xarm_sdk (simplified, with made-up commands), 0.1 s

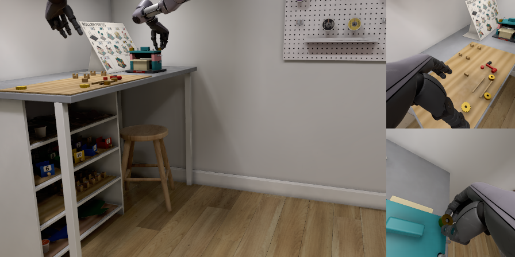R 364 -498 932, 0 0 -100, -7 -100 0, 17, tips 16 30 124, 22 64 125, 5 60 124, -12 43 55, -28 40 51. L 159 200 1010, -12 -41 -91, -98 22 3, 96, tips 15 10 124, 26 -104 125, 5 -104 126, -11 -40 66, -27 -38 59. Base. Camera -1014 1071 998, 58 -78 -24, -81 -59 -1
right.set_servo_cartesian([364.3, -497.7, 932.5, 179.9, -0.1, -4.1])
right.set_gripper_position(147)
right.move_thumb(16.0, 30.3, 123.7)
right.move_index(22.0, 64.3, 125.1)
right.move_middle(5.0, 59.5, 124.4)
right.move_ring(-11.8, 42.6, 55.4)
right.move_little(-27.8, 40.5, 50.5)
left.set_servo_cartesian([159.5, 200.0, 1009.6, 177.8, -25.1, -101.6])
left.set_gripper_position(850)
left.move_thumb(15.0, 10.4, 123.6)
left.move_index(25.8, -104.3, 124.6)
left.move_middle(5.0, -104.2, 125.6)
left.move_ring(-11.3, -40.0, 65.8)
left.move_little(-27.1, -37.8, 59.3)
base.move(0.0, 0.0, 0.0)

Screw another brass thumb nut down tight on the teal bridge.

right.set_servo_cartesian([365.6, -498.5, 933.4, 179.9, -0.1, -5.6])
right.set_gripper_position(14)
right.move_thumb(22.2, 67.8, 104.8)
right.move_index(19.9, 42.6, 116.2)
right.move_middle(5.0, 43.2, 115.6)
right.move_ring(-11.6, 42.6, 55.4)
right.move_little(-27.6, 40.6, 50.5)
left.set_servo_cartesian([160.0, 199.9, 1009.7, 177.9, -25.2, -101.5])
left.move_thumb(15.2, 11.1, 123.3)
left.move_index(25.9, -104.6, 125.4)
left.move_middle(5.0, -103.5, 125.7)
left.move_ring(-11.5, -40.3, 65.3)
left.move_little(-27.3, -37.7, 59.4)
base.move(0.0, 0.1, 0.0)
